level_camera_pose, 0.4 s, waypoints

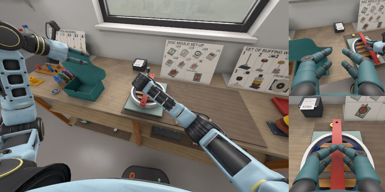R 28 438 478, 18 70 69, 97 0 -26, 0, tips 19 -5 130, 19 8 131, -19 24 131, -19 -21 131. L -290 225 428, 35 64 68, 89 0 -46, 24, tips 19 20 131, 19 -20 131, -19 -20 131, -19 20 131. Base. Camera 557, 0 76 65, 100 0 0
R507610369518570569597500474000t500500500i500500500m500500500r500500500 L428556357535564568589500454024t500500500i500500500m500500500r500500500 B500500500

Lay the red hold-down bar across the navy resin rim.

R507612369t500502499i500497498m500496499r500504499
